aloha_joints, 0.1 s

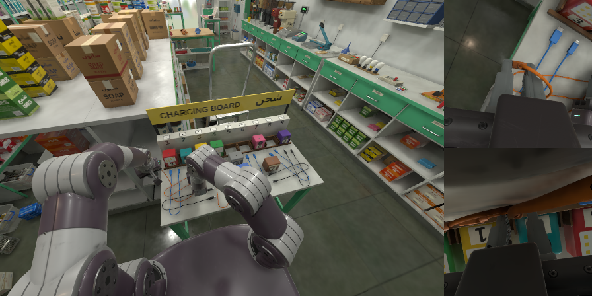R joints -31 47 41 85 -149 54 -4, 548 -6 18, 86 3 -50, -4 100 0, 23. L joints -3 2 54 83 -17 23 35, 490 191 138, 31 10 -94, 28 -96 -1, 16. Torso joints 694. Base. Camera 18 -22 768, 64 -19 -74, -29 -96 0
[-0.057, 0.043, 0.943, 1.455, -0.305, 0.401, 0.604, 0.17, -0.541, 0.820, 0.719, 1.484, -2.596, 0.943, -0.075, 0.25, 0.694, 0.000, 0.000, 0.000]

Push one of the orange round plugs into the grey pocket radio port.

[-0.057, 0.044, 0.943, 1.455, -0.305, 0.401, 0.604, 0.00, -0.543, 0.824, 0.717, 1.481, -2.594, 0.942, -0.076, 0.01, 0.694, 0.000, 0.000, 0.000]
